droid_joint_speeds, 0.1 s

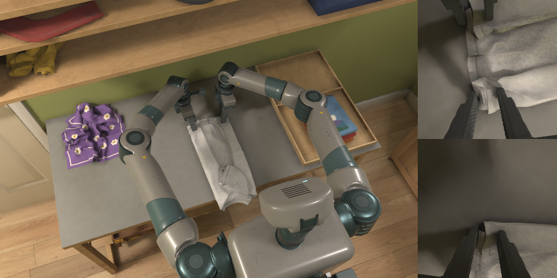R joints 79 14 -85 61 -91 87 -42, 717 -63 816, -12 12 -99, -99 2 12, 32. L joints 88 15 -104 60 107 -76 -48, 719 73 817, -13 -15 -98, -99 2 13, 32. Torso joints 658. Base. Camera -108 260 2191, 47 -15 -87, -31 -95 -1

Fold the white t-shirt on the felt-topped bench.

[0.00, -0.03, 0.01, -0.09, 0.07, 0.09, -0.04, 0.78, -0.03, 0.00, 0.04, -0.05, 0.08, -0.09, -0.05, 0.78, 0.000, 0.000, 0.000, 0.00]
